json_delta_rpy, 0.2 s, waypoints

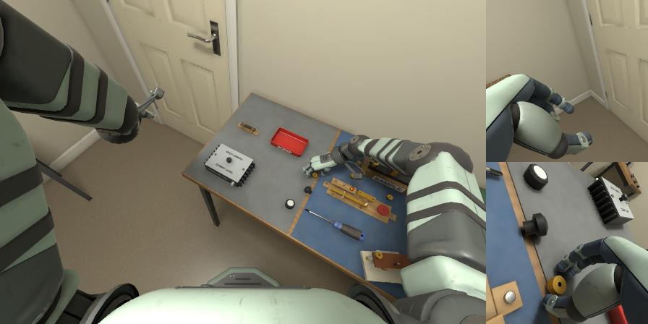R 519 -276 14, 0 0 -100, 3 100 0, 30, tips 12 18 104, 20 60 105, 5 61 105, -8 34 55. L 540 262 329, 53 -19 -83, -56 -81 -18, 18, tips 13 -18 105, 13 -61 106, 6 -37 62, -9 -34 55. Base. Head 0 58. Camera 124 -1 746, 53 0 -85, 0 -100 0

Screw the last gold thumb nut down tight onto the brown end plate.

{"right": {"position": {"x": 0.1, "y": 0.1, "z": 0.0}, "grip": 0.28, "thumb": {"thumb_x": 0.0, "thumb_y": 4.0, "thumb_z": 0.0}, "index": {"index_x": 0.0, "index_y": -4.0, "index_z": 0.0}, "middle": {"middle_x": 0.0, "middle_y": -5.0, "middle_z": 0.0}, "ring": {"ring_x": 0.0, "ring_y": -0.2, "ring_z": -0.1}}, "left": {"position": {"x": -0.1, "y": -0.1, "z": 0.1}, "thumb": {"thumb_x": -0.2, "thumb_y": -0.2, "thumb_z": 0.2}, "index": {"index_x": -0.3, "index_y": -0.6, "index_z": -0.1}, "middle": {"middle_x": 0.0, "middle_y": -0.1, "middle_z": 0.2}, "ring": {"ring_x": 0.0, "ring_y": 0.0, "ring_z": 0.1}}, "head": {"pan": -0.1, "tilt": -0.1}}
